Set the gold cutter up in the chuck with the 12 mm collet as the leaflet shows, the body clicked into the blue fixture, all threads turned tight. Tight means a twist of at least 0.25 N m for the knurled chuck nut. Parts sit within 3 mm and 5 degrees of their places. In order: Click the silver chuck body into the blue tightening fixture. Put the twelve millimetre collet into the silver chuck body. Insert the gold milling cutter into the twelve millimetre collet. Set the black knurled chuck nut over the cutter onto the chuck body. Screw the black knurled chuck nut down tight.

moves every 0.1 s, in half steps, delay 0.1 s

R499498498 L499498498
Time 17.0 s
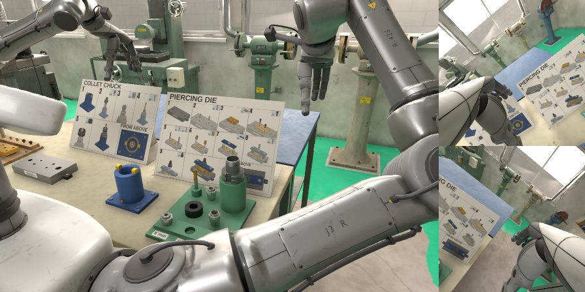C526 R550554418500600500541500591104t509490633i525612635m507613635r489613631e569554331 L429544468500600500459500409104t509510633i525388635m506387635r489387631e338534436

R499492498 L499494498
R499480498e501484504 L498480497e504484502
R498462497e500466503 L496462498e501466502
R496448498e499454506 L498448497e504454502
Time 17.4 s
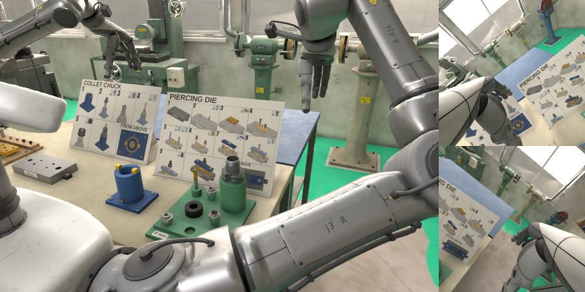C526 R551550418500600500541500591104t509490633i525612635m507613635r489613631e568550331 L429540468500600500459500409104t509510633i525388635m506387635r489387631e339530436

R496444498e497452507 L498446497e507454503
R499450498e499454506 L499450498e506456501
R499456498e500460503 L497456500e502460503
R499462498e501462502 L497462500e500462503
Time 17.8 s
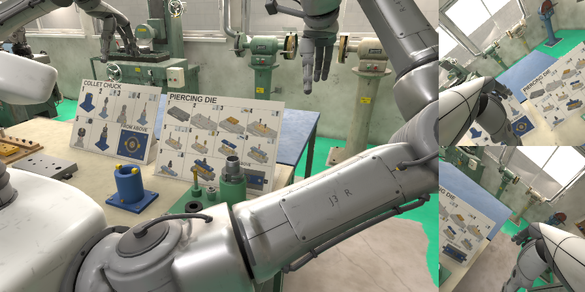C526 R550541418500600500541500591104t509490633i525612635m507613635r489613631e568542331 L429530468500600500459500409104t509510633i525388635m506387635r489387631e339523436

R496472498e503468500 L499472498e498468504
L498488497
hold
hold
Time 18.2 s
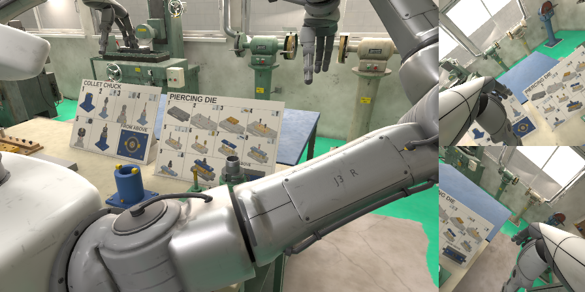C526 R550537418500600500541500591104t509490633i525612635m507613635r489613631e569536331 L428526468500600500459500409104t509510633i525388635m506387635r489387631e338516436

hold
hold
B497500500
B486500500
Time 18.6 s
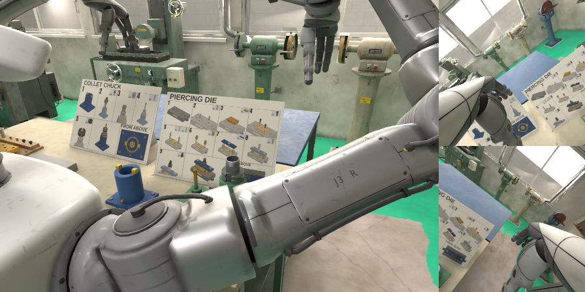C526 R550537418500600500541500591104t509490633i525612635m507613635r489613631e568536330 L429526468500600500459500409104t509510633i525388635m506387635r489387631e338516435

B471501500
R495492489 B457501499
B451501499
B453501500
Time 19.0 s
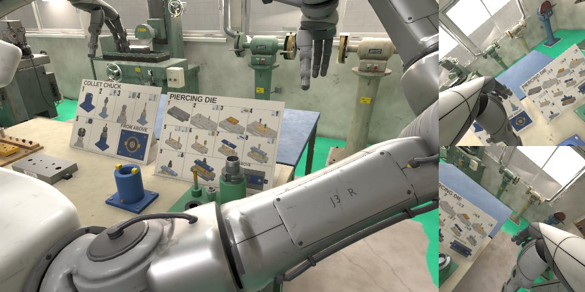C526 R545537406500600500541500591104t509490633i525612635m507613635r489613631e564536321 L423526456500600500459500409104t509510633i525388635m506387635r489387631e334516426

B464501500
B481500500
hold
hold
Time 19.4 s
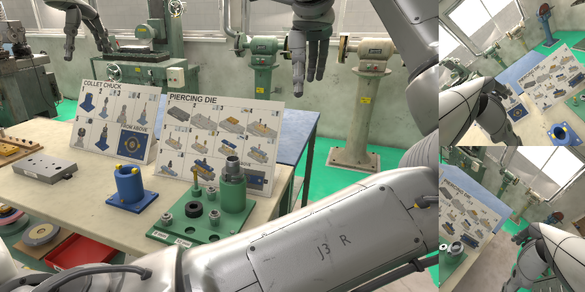C526 R539537395500600500541500591104t509490633i525612635m507613635r489613631e558536308 L418526444500600500459500409104t509510633i525388635m506387635r489387631e328517413

hold
hold
hold
hold
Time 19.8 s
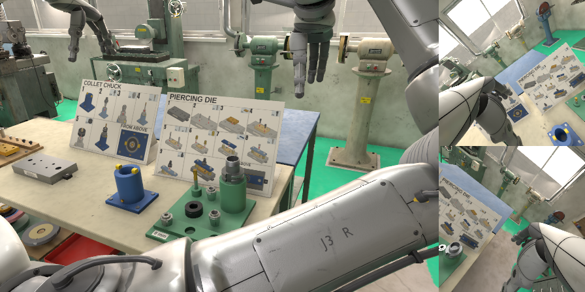C526 R540537395500600500541500591104t509490633i525612635m507613635r489613631e558536308 L418526445500600500459500409104t509510633i525388635m506387635r489387631e328516413

hold
hold
hold
hold
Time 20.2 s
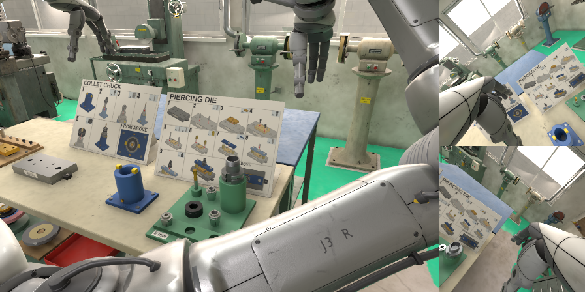C526 R540537396500600500541500591104t509490633i525612635m507613635r489613631e558536308 L418526445500600500459500409104t509510633i525388635m506387635r489387631e328516413

R497496495
Lr500505501
Lr499529498
Li501500500r499563474
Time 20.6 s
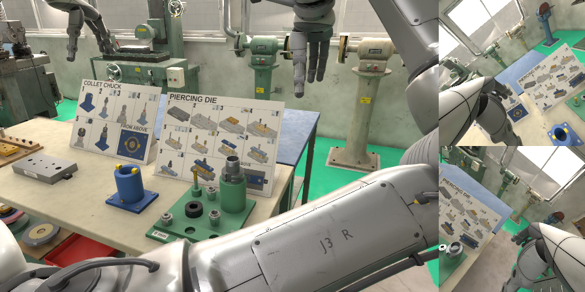C526 R540537395500600500541500591104t509490633i525612635m507613635r489613631e558536308 L418526445500600500459500409104t509510633i525388635m506387635r489390632e328516413

Lr501562447
Lr505535447
Lr502509469
hold
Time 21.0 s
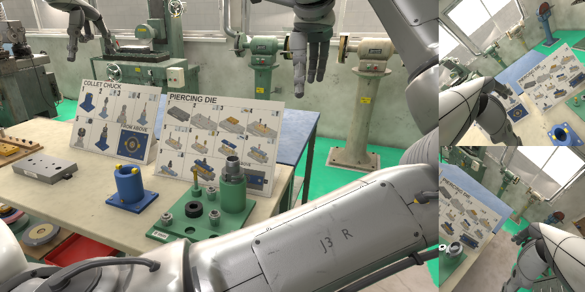C526 R540537395500600500541500591104t509490633i525612635m507613635r489613631e558536308 L418526445500600500459500409104t509510633i526388635m506387635r490456579e328516413

Lr500500495
R503498493 L505504497t501495501i500503501m500503500
R516498478 L524514493500498500500t501492501i500507501m500506500
R535498460 L550526487500492500500t502490500i500510500m500509500r500500499
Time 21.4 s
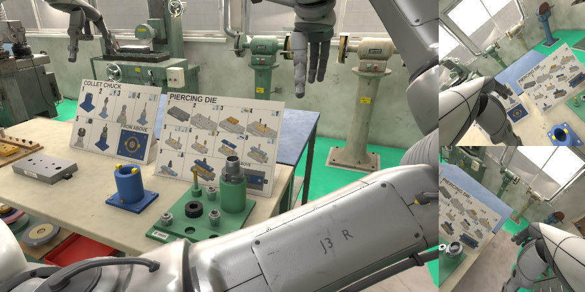C526 R541537394500600500541500591104t509490633i525612635m507613635r489613631e558536306 L420527445500600500459500409099t509505634i526391636m506390635r490456572e329516414

R556498438 L575538478500484500500t502490500i500510500m500510500
R570498426 L593548472500476500500t502490500i500509499m500511500
R573500420 L601554472500472500500t502490500i500509500m500511500
R566498428 L599556473502470499500t502489500i500510500m500511500
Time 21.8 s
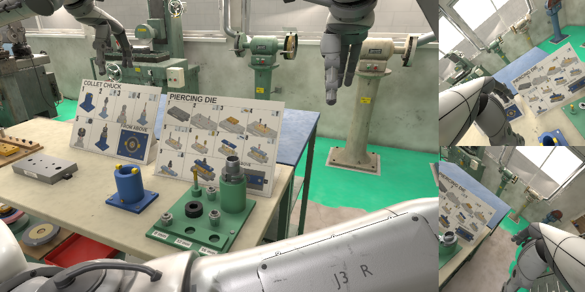C526 R553537382500600500541500591104t509490633i525612635m507613635r489613631e560538295 L435536441500600499472499404076t511495634i526403635m506402635r489457572e340516417

R548498446 L596556476502470499500t500498500i500501500m500501500e608486504
R527498466 L596556476502470499500t500488499i500507500m500506499r500500498e608474489
R510498483 L594556477500470500500t500499500i500502500m500502500r500500499e614480485
R501496494 L595558474500470500500t500498500i500505500m500505500e617482478
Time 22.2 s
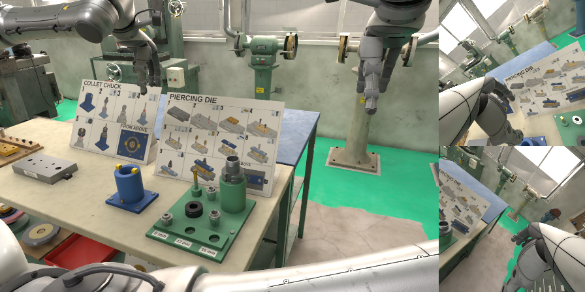C526 R562537372500600500541500591104t509490633i525612635m507613635r489613631e560538281 L459549435500600499496499400056t513483634i526411636m506411635r489457570e369512417

L595560474502472499500i500501500r500500501e618490472
L595558474502472499500e622506472
L593560475502470499500e624516468
L593560475502470499500e624512453
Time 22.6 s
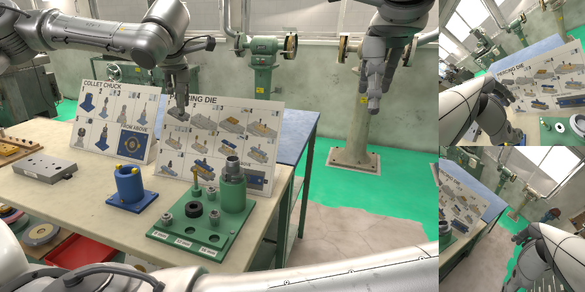C526 R563537372500600500541500591104t509490633i525612635m507613635r489613631e560538281 L477560431499600499514499401057t513485634i526412636m506412635r489457571e387511413

L593562475502470499500e623524449
L589564476502472499500e621546453
L584568479500474497500e615562455
L573566482500478497500
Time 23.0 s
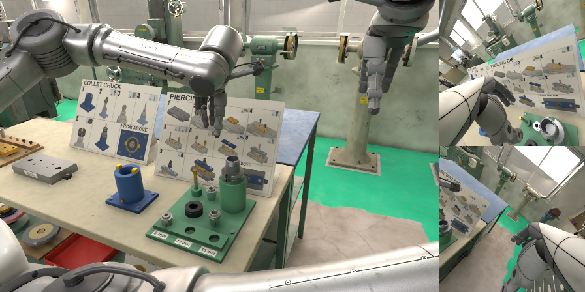C526 R563537372500600500541500591104t509490633i525612635m507613635r489613631e560538281 L496574426499600499535500406057t513485634i526412636m506413635r489457571e413516403

L550556487502486499500
L524540493502494499500
L505518497
hold
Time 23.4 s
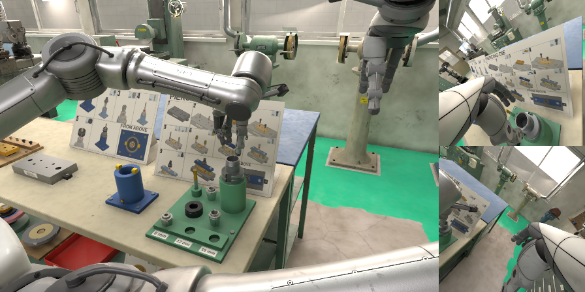C526 R562537372500600500541500591104t509490633i525612635m507613635r489613631e560538282 L506585424499600500544500410057t513485634i526412636m506413635r489457571e428526397

hold
hold
hold
hold
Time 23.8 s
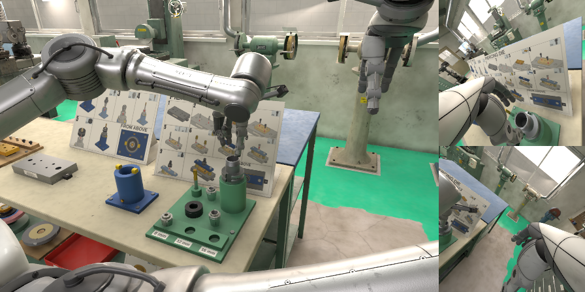C526 R562537372500600500541500591104t509490633i525612635m507613635r489613631e560538282 L506585424500600500544500410057t513485634i526412636m506413635r489457571e428526397

R493496497 L494496499
hold
hold
hold
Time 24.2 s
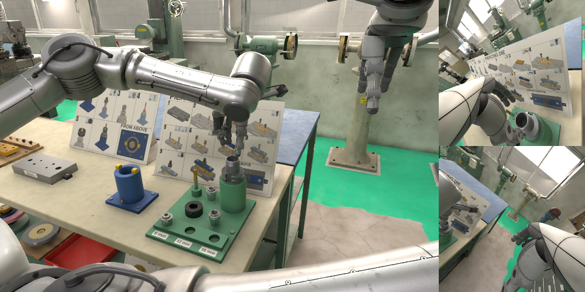C526 R562537372500600500541500591104t509490633i525612635m507613635r489613631e560538281 L506584424500600500544500410057t513485634i526412636m506413635r489457571e427526397

L497518495502500499500t500499500i500501500m500501500
L497538495t501496500i500505500m500504500
L496550498t501495500m500505500
L497548500i500505500m500505500
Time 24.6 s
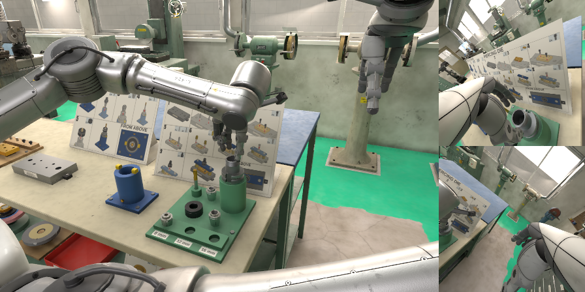C526 R562537372500600500541500591104t509490633i525612635m507613635r489613631e560538282 L506591424500600500543500410050t513482634i526416636m506416635r489457571e428529399

L497544500t501496500i500505500m500505500
L496536498t501496500i500506500m500505500e508520501
L496522498i500506500m500505500e506510498
Lt501497500i500506500m500505500
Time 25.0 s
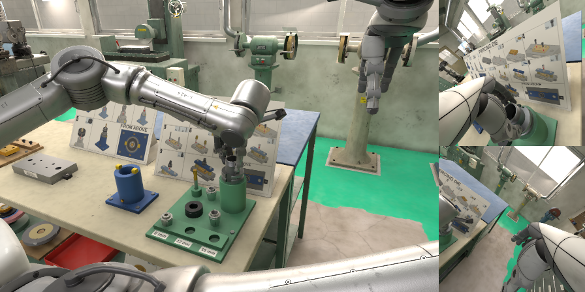C526 R562537372500600500541500591104t509490633i525612635m507613635r489613631e560538281 L506599424500600501543500410039t514478634i526423636m506422635r489457571e428532400

Lt501497500i500506500m500505500
Lt501496500i500506500m501505500
Lt500501500i500501500m501505500
Lt500493499i499505499m500503499
Lt502479495i498511497m499508497r500500497
Lt503467490i498517495m499513494
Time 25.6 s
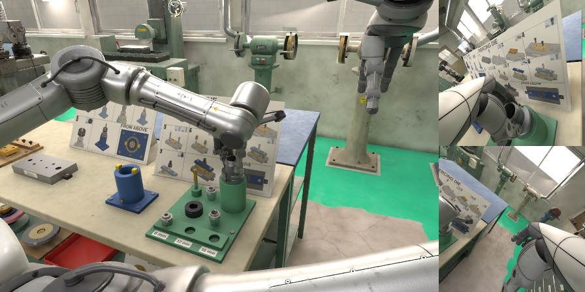C526 R562537372500600500541500591104t509490633i525612635m507613635r489613631e560538281 L506599424500600501544500410035t514477634i526426636m507427636r489457571e428532400

Lt502474493i498514496m500511496r500500497
Lt502473492i498516495m500513495r500500497
Lt503471491i498517495r500500497
Lt503469490i498518494m499514494r500500497
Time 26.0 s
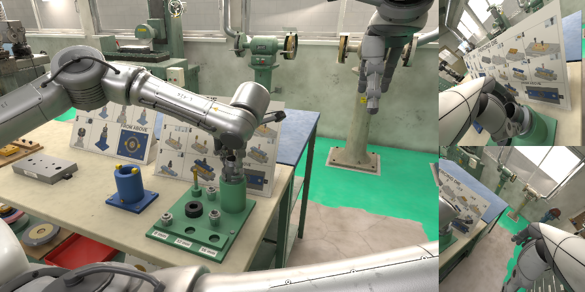C526 R562537372500600500541500591104t509490633i525612635m507613635r489613631e560538281 L506599424500600501544500410031t514475634i526427636m507427635r489456567e428532400

L499494498t504464487i497520493m499517493r500500497
L499476498499504498500t504464487r500499497
L496452498499508498500t504464487r500499497
L494422499502520499500t504464486
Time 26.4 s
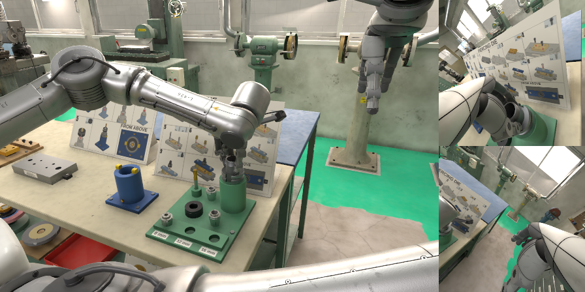C526 R562537372500600500541500591104t509490633i525612635m507613635r489613631e560538281 L506598424500600500542500409031t514475634i526428636m506428635r489456563e427531400

L493400497502530499500t504464486r500499498
L495402496500534500500t504464487
L492416499500532500500t504464487r499499499
L477436502500532500500t503464487i497521493r499498499e456464514
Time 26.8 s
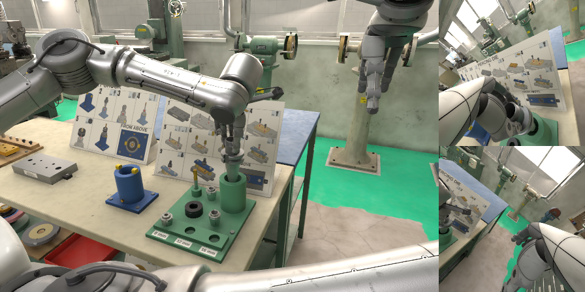C526 R562537372500600500541500591104t509490633i525612635m507613635r489613631e560538281 L506581424500600500523500403031t514474634i526427636m506428635r489455561e420521401

L456444507500532500500t503464487e435464527
L435456509500536500500t503464487e416468541
L422464511499538498500t503464487e401476547
L416470513499538498500t503464487e395484546
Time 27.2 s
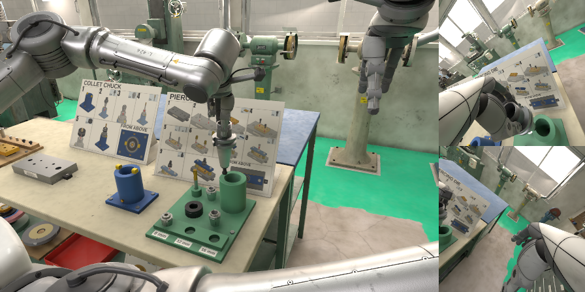C526 R562537372500600500541500591104t509490633i525612635m507613635r489613631e560538281 L499572425500600501501501400031t514474634i526428636m506428635r488453560e408515406

L416474513500538500500t503464487e395494543
L419476514500538500500t503464487e395498538
L419480514498540501500t503464487e393504532
L416484513498540501500t503464487e391510526
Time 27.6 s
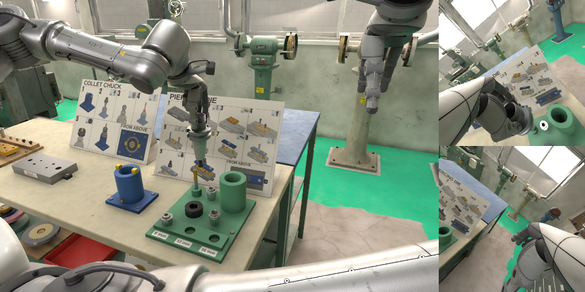C526 R562537372500600500541500591104t509490633i525612635m507613635r489613631e560538281 L482568428501600501474501404031t514474634i526428636m506428635r488453560e385513415

L414484515498538501500t503464487e390516522
L414486515497538500500t503464487e391518516
L416486513498538501500t503464487e392520511
L416488513500540500500t503464487e395524504
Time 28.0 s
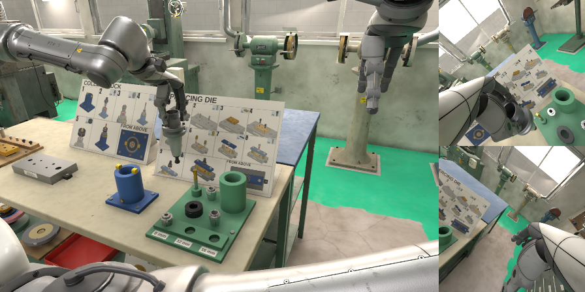C526 R562537372500600500541500591104t509490633i525612635m507613635r489613631e560538281 L463567432500600500445501417031t514474634i526428636m506428635r488453560e355517420

L416492513500540500500t503464487e397526497
L416494513497538500500t503464487e400526491
L416496513498538501500t503464487e405526487
L416500513500540500500t503464487e408528482
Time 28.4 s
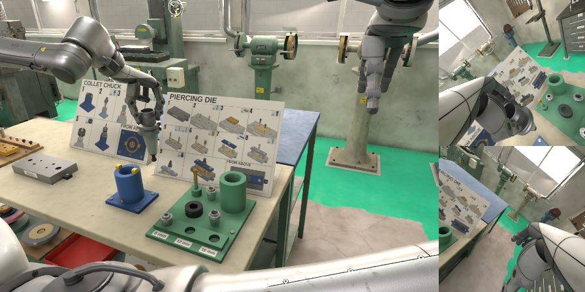C526 R562537372500600500541500591104t509490633i525612635m507613635r489613631e560538281 L446567435500600501424501435031t514474634i526428636m506428635r488453560e333522418

L417506515500538500500t503464487e415528477
L428518512497528500500t503464487e432526480
L444528508497516500500t503464487e451524486
L469540505498508501500t503464487e476522497
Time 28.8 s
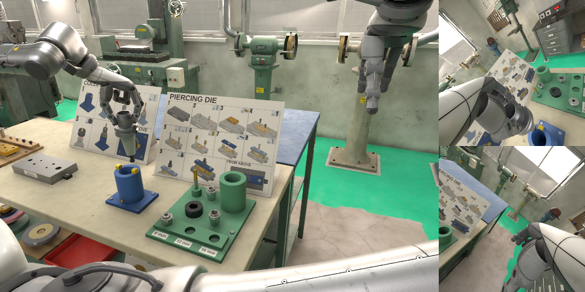C526 R562537372500600500541500591104t509490633i525612635m507613635r489613631e560538281 L432570437501600501411501454031t514474634i526428636m506428635r488453560e320526415

L490550500t503464487e493524507
L499556498t503464487e501524512
L500556497t503464487e501526512
L498550497t503464487e503524510
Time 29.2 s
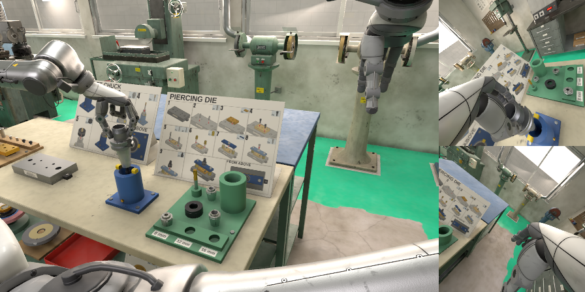C526 R562537372500600500541500591104t509490633i525612635m507613635r489613631e560538281 L428583438500600500410500457031t514474634i526428636m506428635r488453560e316533415

L498538497t503464487e503520510
L498518497t503464487e502510506
Lt503464487e502504503
L498492497t503464487
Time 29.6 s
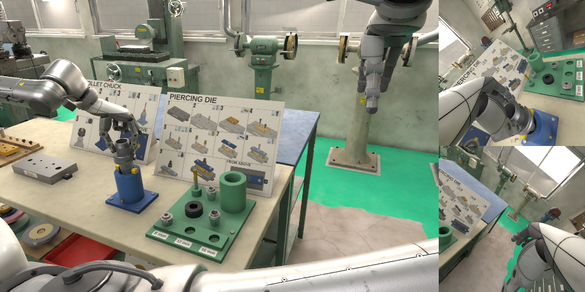C526 R562537372500600500541500591104t509490633i525612635m507613635r489613631e560538281 L428591438500600500410500457031t514474634i526428636m506428635r488453560e316536417

Lt503464487
L498496497t503464487
L498508497499496498500t502464487
L499522496497494500500t502464487
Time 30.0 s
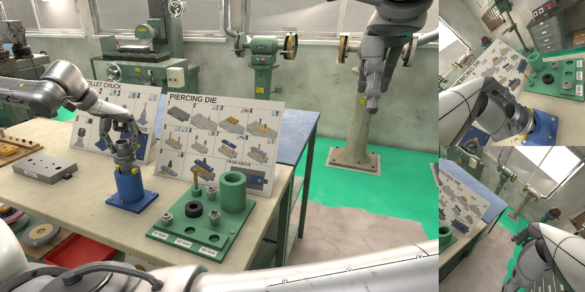C526 R562537372500600500541500591104t509490633i525612635m507613635r489613631e560538281 L428591438500600500410500457031t514474634i526428636m506428635r488453560e316536417

L498528497t502464487
L498526497500498500500t502464487
L498524497t502464487
L499522496t502464487e505512507
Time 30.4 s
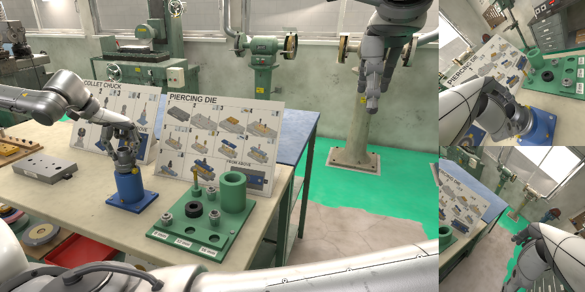C526 R562537372500600500541500591104t509490633i525612635m507613635r489613631e560538281 L428597438500600499411500454031t514474634i526428636m506428635r488453560e316539418

L498520497t502464487e506508505
L498528497t502464486e503518508
L497528500t502464487e502514506
R500500503 L497524500t504463487i497519494e503512505
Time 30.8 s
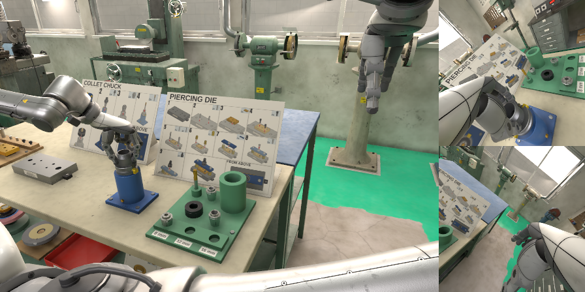C526 R562536371500600500541500591104t509490633i525612635m507613635r489613631e560538281 L428599437501600500411501454030t514475634i526428635m506428634r488453560e317541419

L496512498t504463487e502508503
L496500498t504463487
L496488498t504463487e500492497
L496480498t504463487e499486496
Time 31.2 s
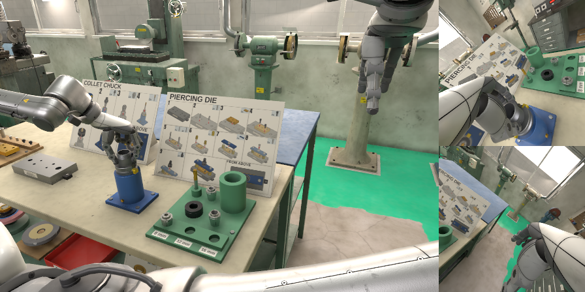C526 R562537372500600500541500591104t509490633i525612635m507613635r489613631e560539281 L428599438500600499411500454030t514475634i526429635m506429634r488453560e317540418

L498480497t504463487e500488497
Lt504464487i497520493e500494500
L498482497t504463487
Lt504463487
